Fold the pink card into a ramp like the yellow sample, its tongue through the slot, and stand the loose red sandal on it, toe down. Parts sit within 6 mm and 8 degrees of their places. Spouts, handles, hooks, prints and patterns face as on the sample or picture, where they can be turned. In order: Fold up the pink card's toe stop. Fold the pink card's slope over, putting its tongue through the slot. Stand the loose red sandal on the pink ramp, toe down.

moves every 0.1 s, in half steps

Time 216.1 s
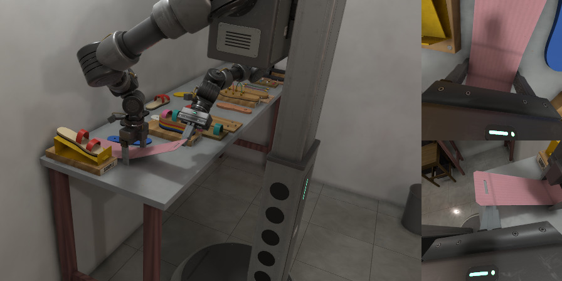C526 R489646540467567433410499544000e552601638 L447672551500600500544500590087e435571499

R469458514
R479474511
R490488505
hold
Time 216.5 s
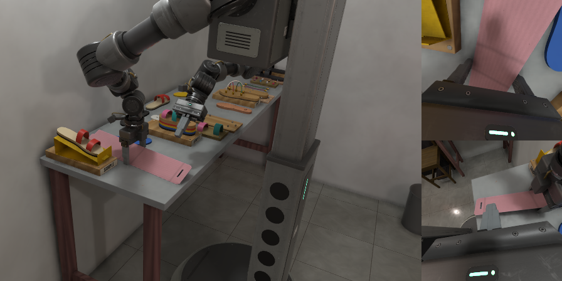C526 R485641542467567433410500544000e547598640 L447672551500600500544500590083e435571499

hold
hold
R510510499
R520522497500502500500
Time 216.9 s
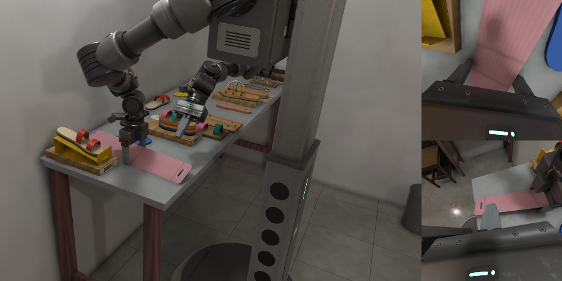C526 R487643542467567433410500544000e547598640 L447672551500600500544500590083e435571499

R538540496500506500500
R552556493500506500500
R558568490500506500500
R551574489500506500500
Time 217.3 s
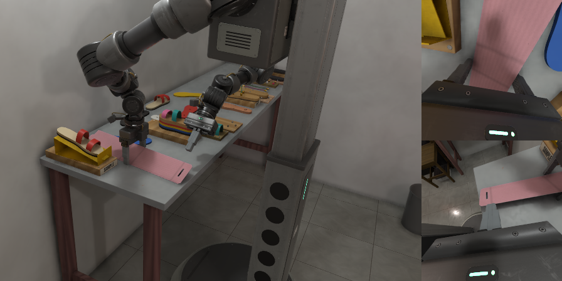C526 R497655540464567435412500548000e559602637 L447672551500600500544500590083e435571499

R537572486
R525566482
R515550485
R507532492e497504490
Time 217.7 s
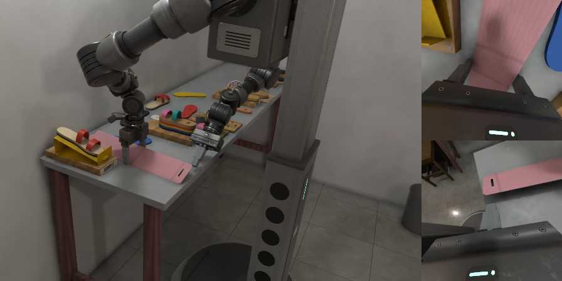C526 R502667537463567435413500549000e566605632 L447672551500600500544500590083e435571499

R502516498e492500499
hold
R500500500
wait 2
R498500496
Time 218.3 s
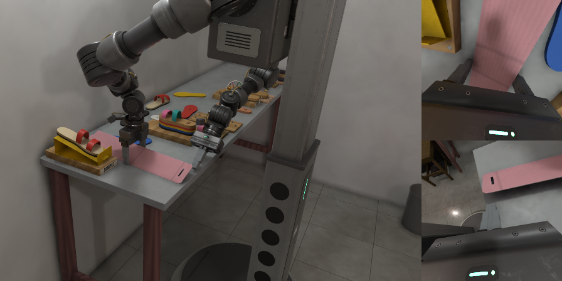C526 R502669537463567435413500549000e565605631 L447672551500600500544500590083e435571499

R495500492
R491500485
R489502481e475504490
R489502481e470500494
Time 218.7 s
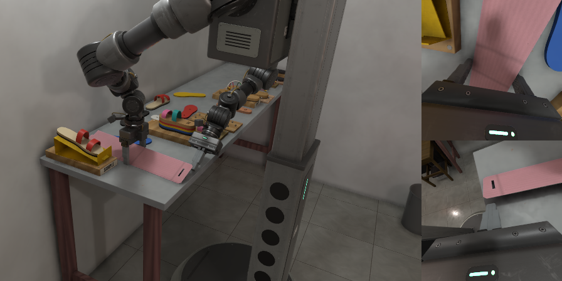C526 R500669535463567435413500549000e562605629 L447672551500600500544500590083e435571499

R491500485e474500496 L500498500500500500517
R495500492 L500494500
L500488500
L500472500
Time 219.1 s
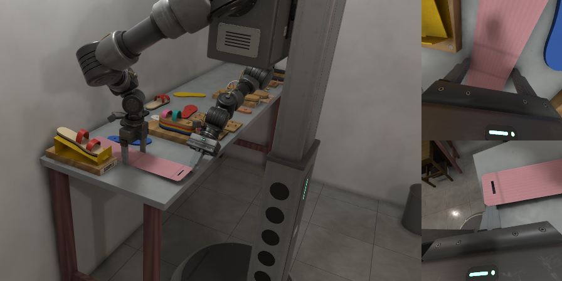C526 R499669532463567435413500549000e559605629 L447670551500600500544500590098e434571499

L500458500500502500500
L498458500500506500500
L498466500500508500460
L498482500500506500460
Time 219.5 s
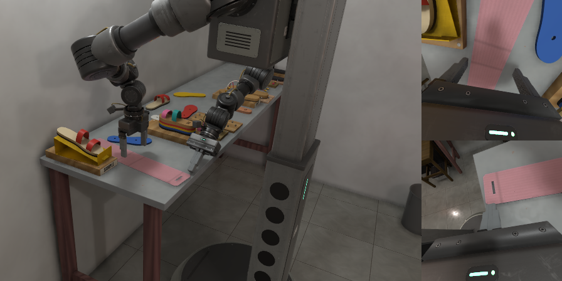C526 R499669532463567435413500549000e559605629 L447662551500600500547500588100e431567498

L500498500500504500460
L500510500
L500516500
L500522500
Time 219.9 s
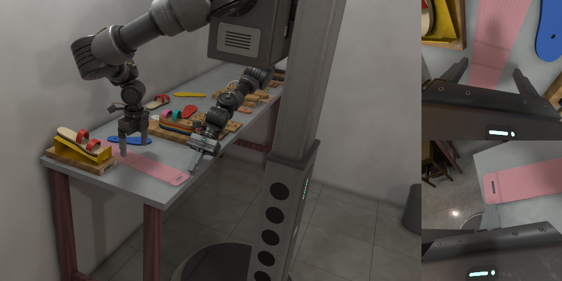C526 R499669532463567435413500549000e559605629 L446663551500600500549500587100e432567498

L500526500
L500530500500500500460
L500530500
L500528500
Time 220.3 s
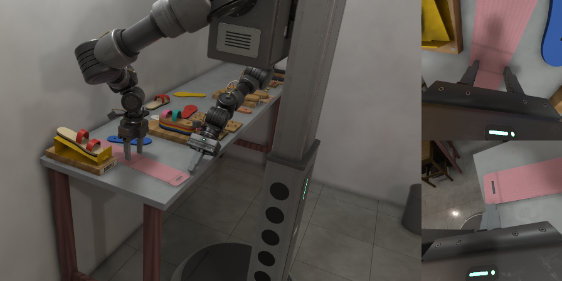C526 R499669532463567435413500549000e559605629 L446670551500600500549500587050e434570499

L500524500
L500516500
L500514500
L500516500
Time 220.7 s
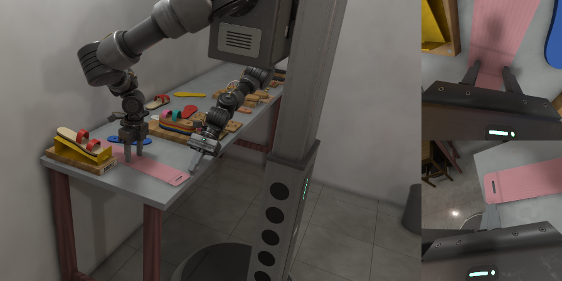C526 R499669532463567435413500549000e559605629 L446672551500600500549500587050e435571499

hold
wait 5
R496500502
hold
hold
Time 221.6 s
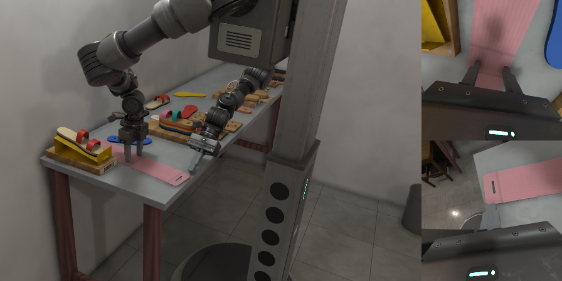C526 R499669532463567435413500549000e559605629 L446672551500600500549500587050e435571499

hold
R501498508498498500500 L500512500
R503498520494496502500 L500508500
R508498534490496505500 L500500500
R513498541486494507500 L500492500500502500540
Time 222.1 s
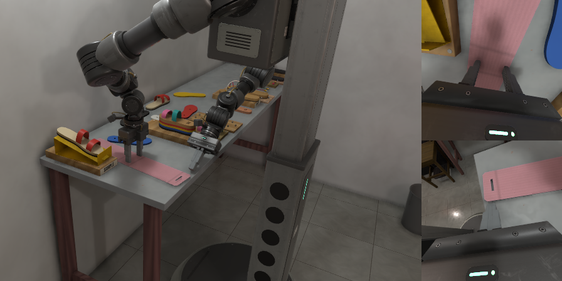C526 R500669535464565433412500548000e560604633 L446672551500600500549500587050e435571499

R514496537488494507500 L500488498500502500540
R512498525492496505500 L502486494500502500540
R507500510494498502500 L501492492500504500536
L499498492
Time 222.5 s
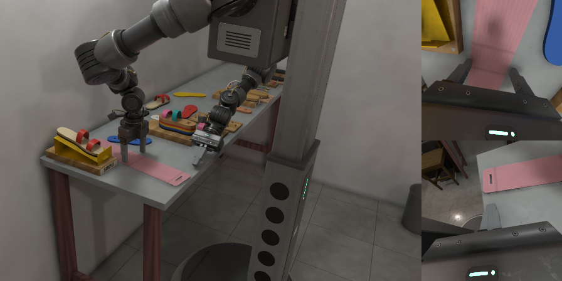C526 R502668542464558427411500545000e563602638 L447669550500600500551500586091e434570498

L500502494500502500500
R500500500 L500506496500502500500
L500512496
L500516498
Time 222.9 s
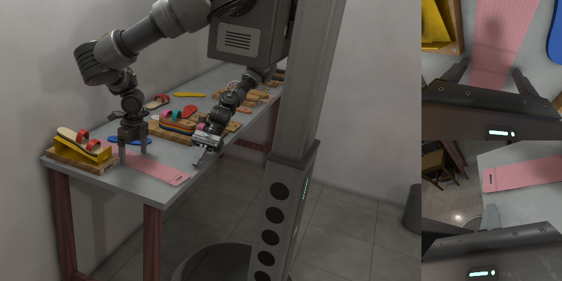C526 R502668542464557427411500545000e563602638 L446671549500600500552500586099e434570497

L500514500
L500510500
hold
hold
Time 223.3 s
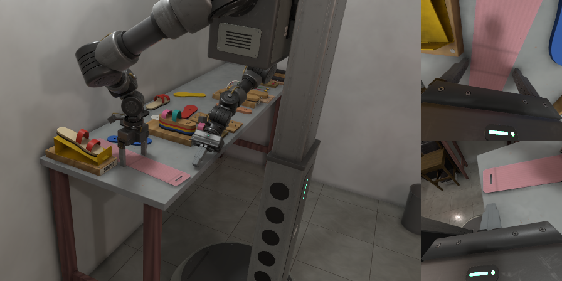C526 R502668542464557427411500545000e563602638 L447672549500600500552500586098e434571498

hold
hold
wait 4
R500500498
hold
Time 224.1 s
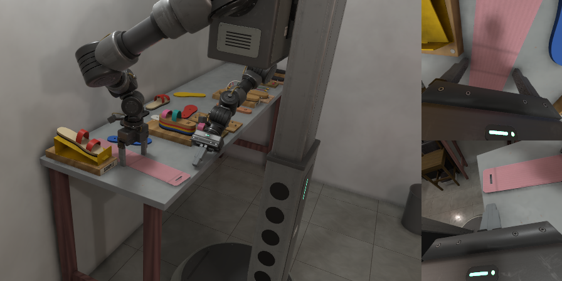C526 R502668542464557427411500545000e563602638 L447672549500600500552500586098e434571497

hold
hold
L500506498500500500485
hold
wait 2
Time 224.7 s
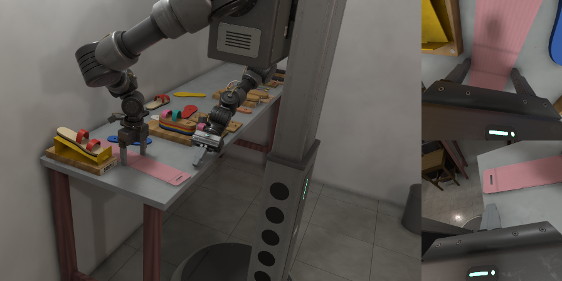C526 R502668542464557427411500545000e563602638 L447672549500600500552500586088e434571497

L498506498500500500493
hold
L500504498
L500498498
L500488500500500498500
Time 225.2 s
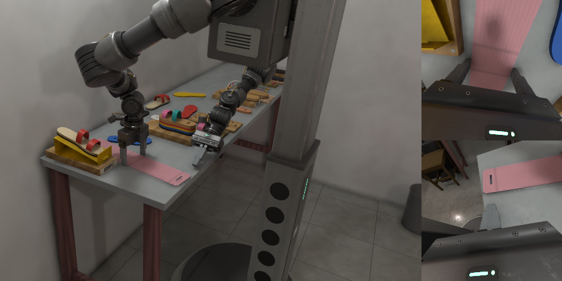C526 R502668542464557427411500545000e563602638 L447672549500600500552500585087e434571497

L500476502498498498500
L502470504498496498500
L504470506498494498500
L504476504498492498500
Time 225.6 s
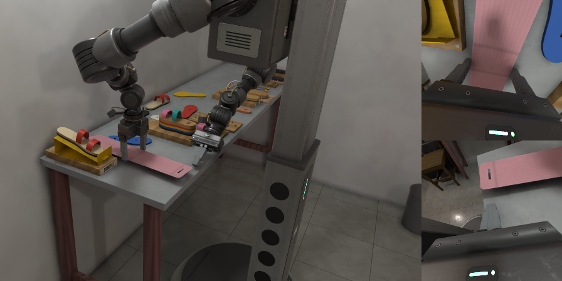C526 R502668542464557427411500545000e563602638 L447666549501600499549500587087e433569498

L504480506500492498500
R500500500 L502486504500492498500
L502490502
L502494502500498498500
